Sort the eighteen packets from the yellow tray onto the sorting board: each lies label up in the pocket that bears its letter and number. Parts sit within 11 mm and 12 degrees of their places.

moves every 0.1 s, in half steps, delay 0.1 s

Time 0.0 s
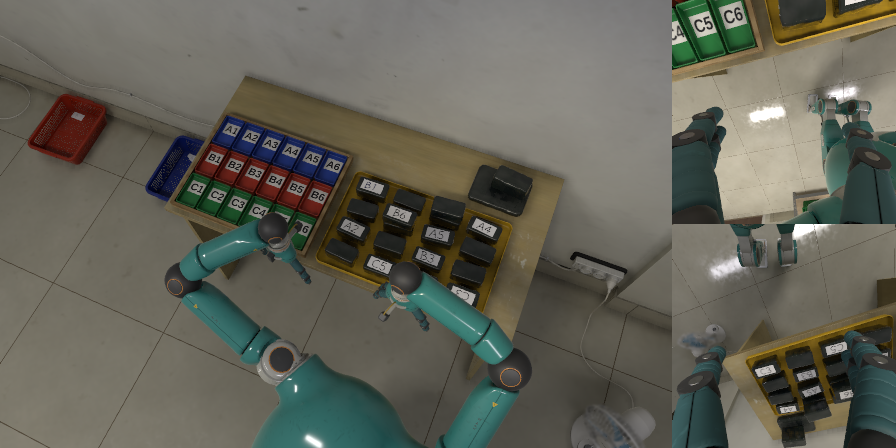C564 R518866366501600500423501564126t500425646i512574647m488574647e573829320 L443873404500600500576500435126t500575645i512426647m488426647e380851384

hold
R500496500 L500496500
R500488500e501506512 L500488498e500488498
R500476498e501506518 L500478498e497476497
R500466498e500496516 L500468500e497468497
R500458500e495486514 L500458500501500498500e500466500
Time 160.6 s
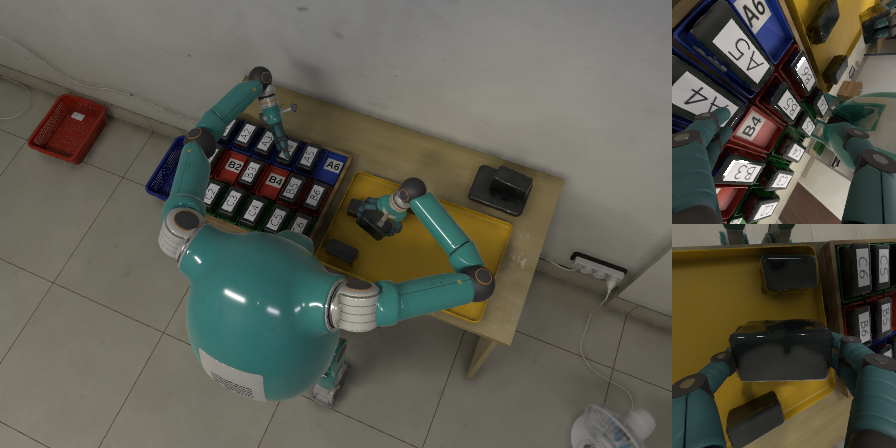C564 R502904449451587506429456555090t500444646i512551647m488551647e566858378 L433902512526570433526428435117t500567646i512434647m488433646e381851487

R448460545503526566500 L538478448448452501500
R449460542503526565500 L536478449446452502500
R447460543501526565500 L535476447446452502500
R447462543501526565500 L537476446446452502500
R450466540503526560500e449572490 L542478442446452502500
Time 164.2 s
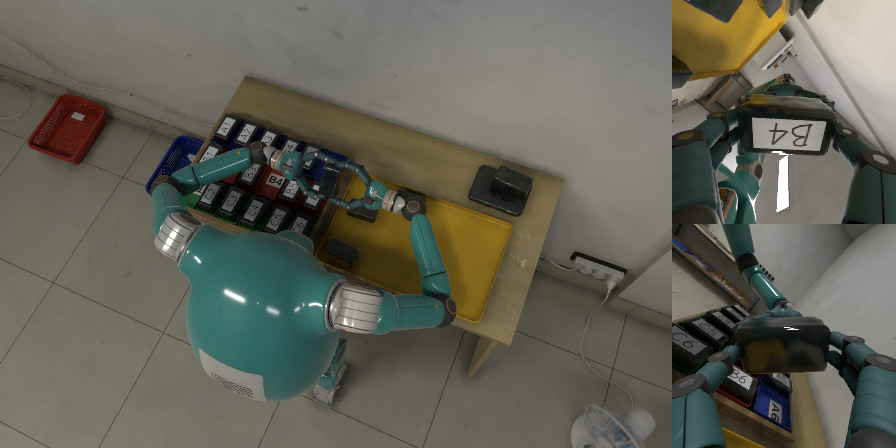C564 R479883470409500541529429564099t500440646i512557647m488557647e546891372 L467886476591501458531430565090t500556646i512449647m488449647e350879465

R563516494500486470500 L469510518530528498500
R562526505499482454500 L468514521540538497500
R562530512498478442500t500501500e548418549 L464514523548544499500
R563534514496476436500e540414556 L460516524551546497500
R563534514497476434500e528422558 L460516522553548496500
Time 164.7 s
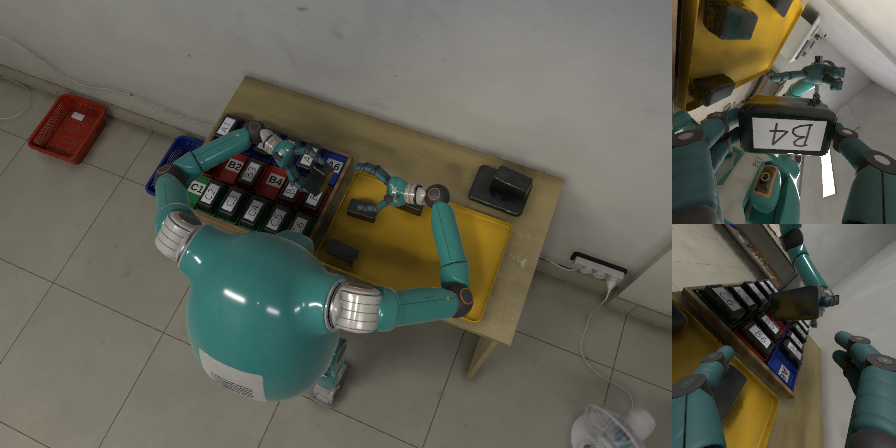C564 R496889469410532529495425566111t500435646i512563647m488563647e557877377 L458889480575516436544415530090t500556646i512449647m488449646e355872472

R562536512497476434500e516432556 L459518521552548499500
R563536514497476434500e508438553 L460514522552546499500
R561536514497476435500e501444552 L461514520552546499500
R560538513497476435500 L460516518552548499500
R560538513499474433500 L461516520553548496500
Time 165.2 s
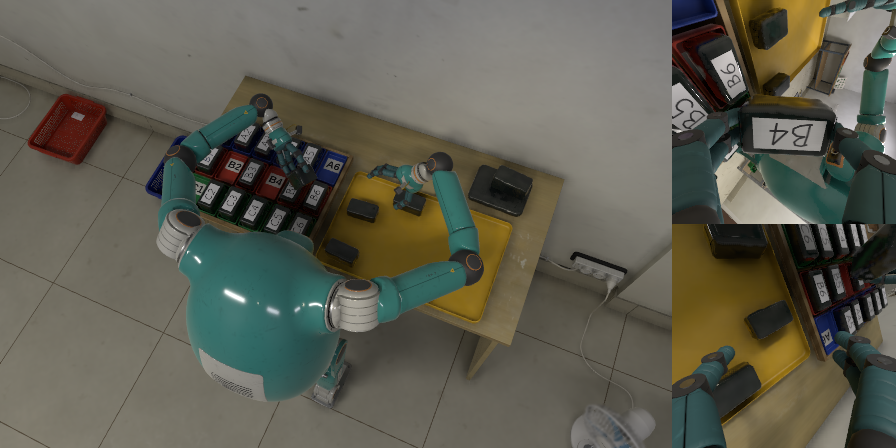C564 R514901472441581509439449560111t500435646i512564647m488563647e561859392 L445894486543550425541415467090t500556646i512449647m488449646e364861481

R555536510497476435500 L460516518551548497500
R551534510498478442500 L459516516552548499500
R539528509498484455500 L459516516551546497500
R527520506499490468500 L459516516551548497500
R514510502501494482500 L459516516551548497500
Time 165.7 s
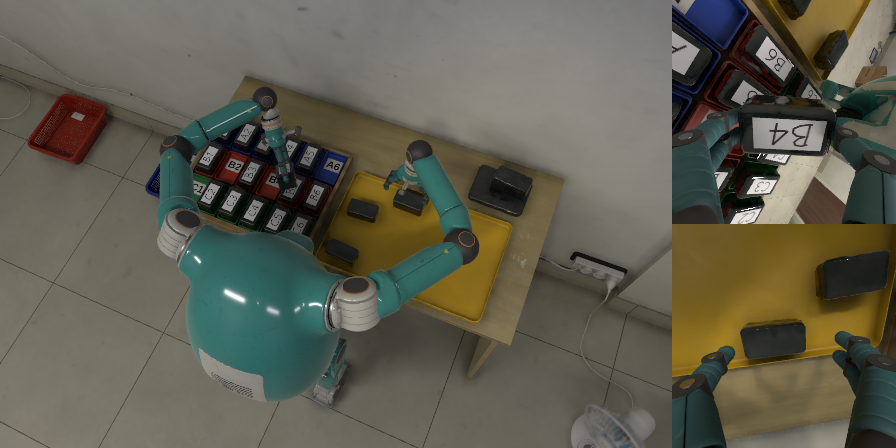C564 R530911475492600500411493544111t500435646i512564647m488563647e557851402 L433899492514583446511445418090t500556646i512449647m488449646e363853483

R504504500499496494500 L457516517551546497500
L458518514549544498500
R498500501500500500500 L462516513545542498500
L469512509536534497500
L478510505523522498500
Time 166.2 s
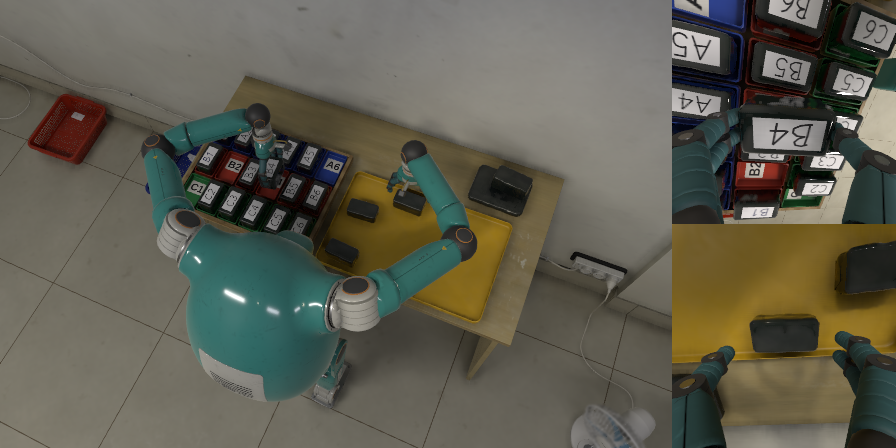C564 R532912475500600500409500541111t500435646i512564647m488563647e557851404 L421904497500599488470488405090t500557646i512450647m488449646e351848481

L488506503513512501500
hold
hold
hold
hold
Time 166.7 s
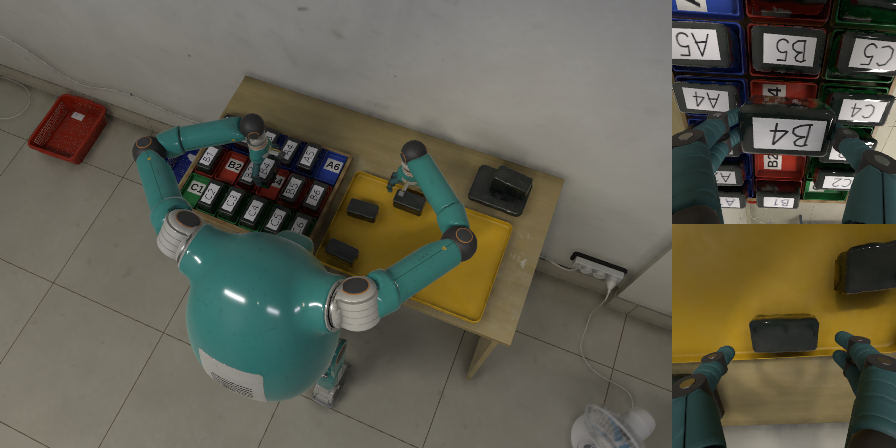C564 R532912475500600500409500541111t500435646i512564647m488563647e557851404 L418905498500600500459500409090t500557646i512450647m488449646e347847479

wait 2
R501512497i500501500m500501500 L503512503
R500526496500502500500t500504500i500498500m500498500 L506530504501502497500
R498546496t500501500i500499500m500499500 L505554502
R499556498t500505501i500497501m500497501 L503568503
R500550500t500499500i500501500m500501500 L501562502
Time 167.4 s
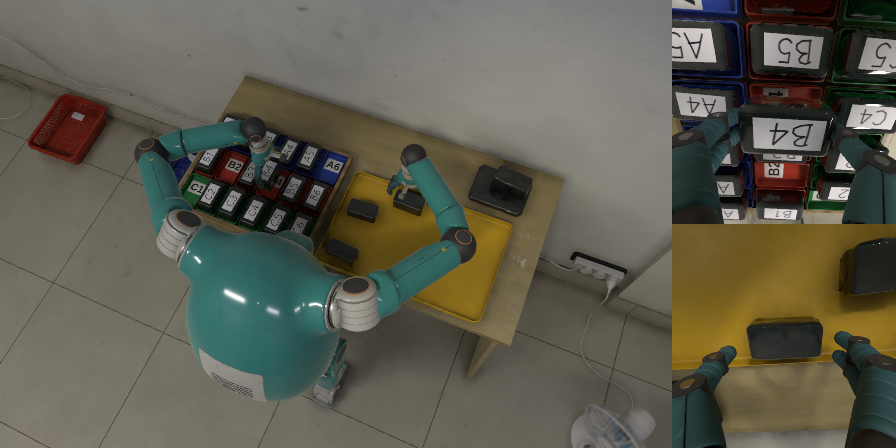C564 R532918474500600500409500542107t500438646i512563647m488563647e556854403 L419912499501600500459500409090t500557646i512450647m488449646e347850479

R500534500t500504500i500497500m500497500 L501544502
R500514500t500509501i500493501m500493501 L500526500
R500504500t500513501i500490501m500489501 L500510500
Rt500495499i500503499m500503499
Rt500491499 L499504498
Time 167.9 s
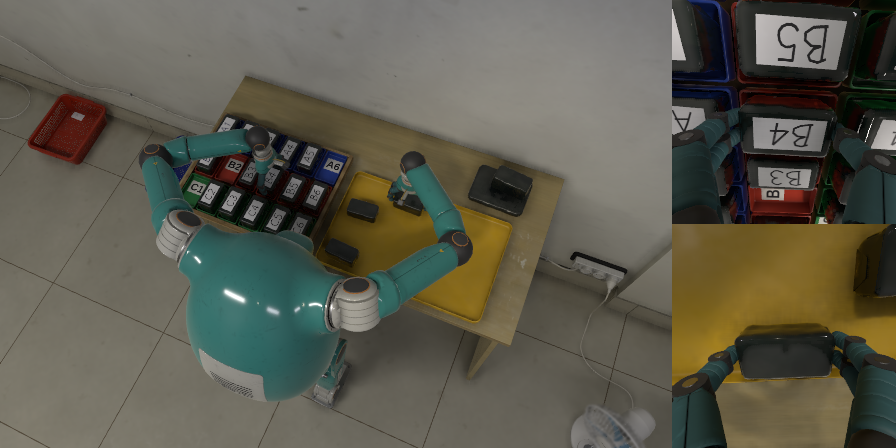C564 R532926474500600500409500542096t500444647i512558648m488558648e555857403 L419922499500600500458500409090t500557645i512450647m488450646e349855478

Rt500490498i500506498m500507498
Rt500496499i500503499m500503499
Ri500501500m500501500
Rt500501500
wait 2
R501500502t500505500i500496500m500495500 L500502500t500489501i500507500m500510500
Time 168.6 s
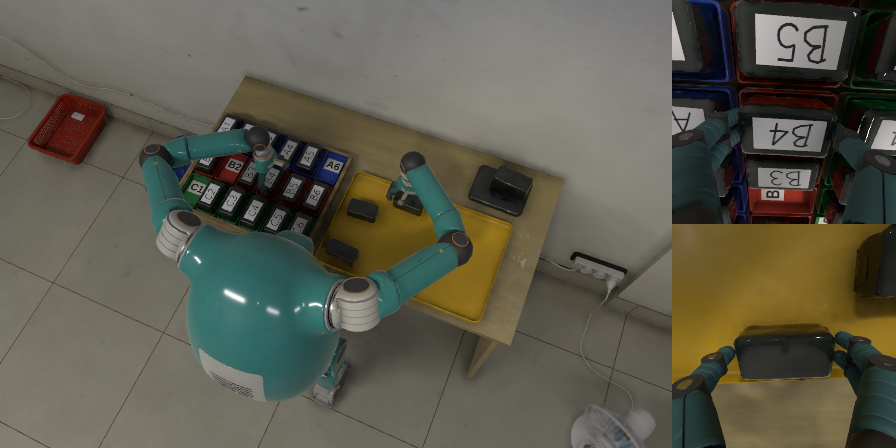C564 R532926474500600500409500542109t500436645i512563647m488563646e555857403 L419922499500600500458500409090t500557645i512450647m488450646e349855478

R501502502t500512500i500488500m500488500 L500500500t500496500i500502500m500503500
Ri500488500m500488500 Lt500501500i500499500m500499500
Rt500508500i500488500m500488500 L499498498t500502500i500498500m500498500
Rt500498501i500499501m500498501 L499482498t500503500i500497500m500497500
Rt500505502i500496501m500495501 L500460500498498501500t500504500i500496500m500496500
Rt500512502i500493501m500492501 L504438500492494501500t500510500i500488500m500488500
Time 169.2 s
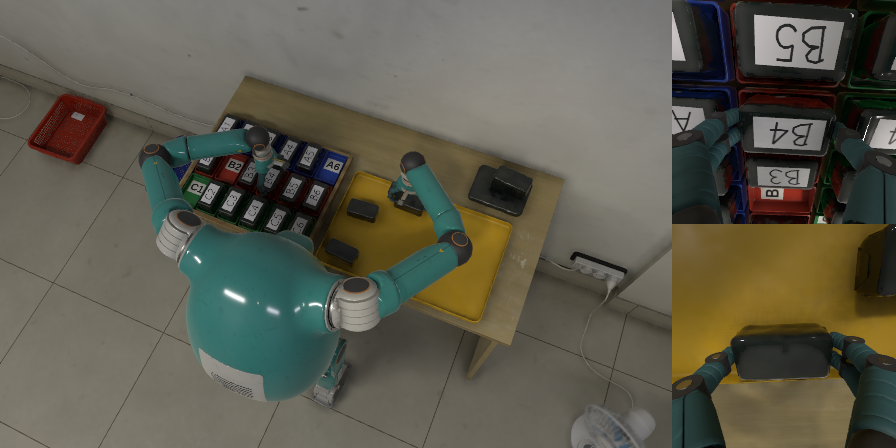C564 R532926475500600500409500542095t500441645i512554646m488554646e554858403 L419921499500600500458500409095t500559645i512448647m488447646e348854478

R501498502t500514502i500492501m500491501 L511428495483486501500i500487500m500487500
R501482502t500516500i500489500m500488500 L521444493472474501500t500506500i500489500
R498460501501500502500t500515500i500488500 L526466490461464502500t500501500
R489432500502504510500t500514500m500487500 L533476490452458501500
R478418499500508520500e516466493 L536480488451456502500
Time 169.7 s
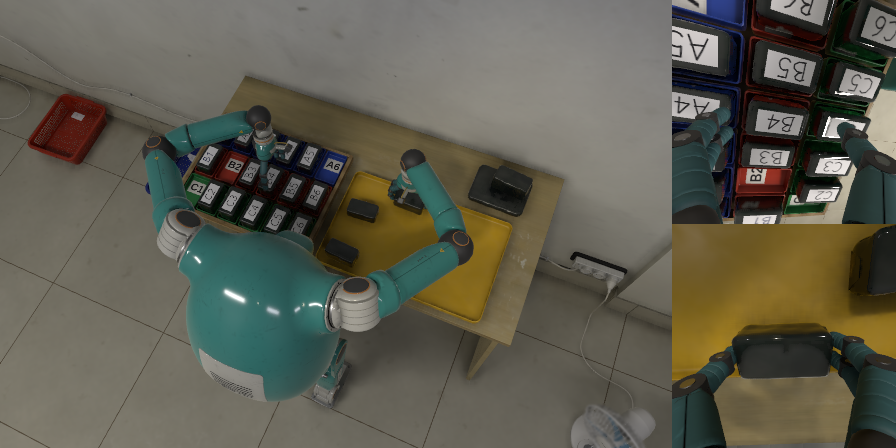C564 R532922475500600500409500542094t500443646i512554647m488554647e555856403 L423906497502598480477481405119t500569645i512433647m488434646e354850481

R462428497500514535500 L536480486449454503500
R447448495502518549500 L536480486448452501500
R436462494502522558500 L536482486448452501500
R430462494503524565500 L533482485449454503500
R425464494503524566500 L532482484449454503500
